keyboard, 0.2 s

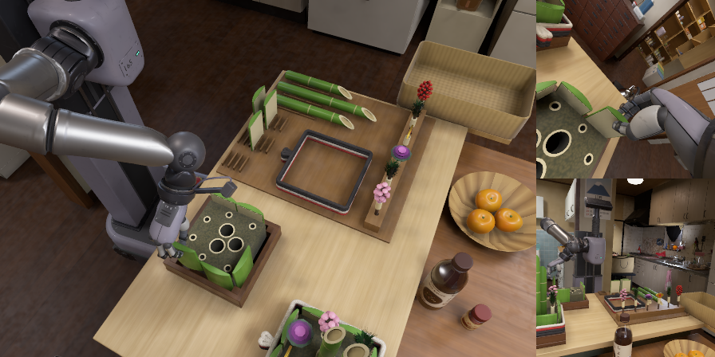R -201 706 322, -1 100 -1, -47 -2 -88, 6, tips 13 29 104, 20 48 105, 5 48 105, -9 35 47. Base. Camera 851, -4 83 56, 100 4 0

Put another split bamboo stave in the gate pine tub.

> f4 x6
